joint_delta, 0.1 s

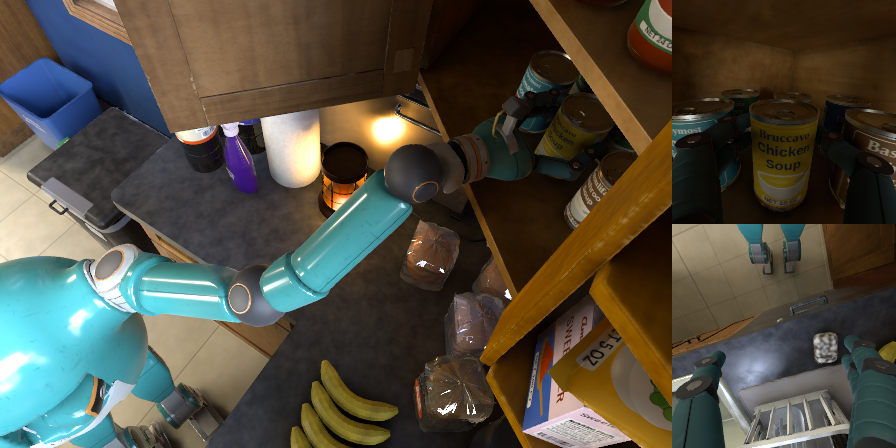R joints 120 35 -61 98 110 -104 4, 371 34 174, 0 0 -100, 0 100 0, 126, tips 0 -75 146, 12 74 147, -12 74 147. L joints 125 50 57 46 -70 -44 80, 479 797 576, 38 92 0, 92 -38 -1, 61, tips 0 39 145, 12 -39 147, -12 -39 147. Torso joints 449. Camera 584 276 1025, -39 35 -85, 66 75 1

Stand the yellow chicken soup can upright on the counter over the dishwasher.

L507496494503498494499485t500475494i500522496m500521496
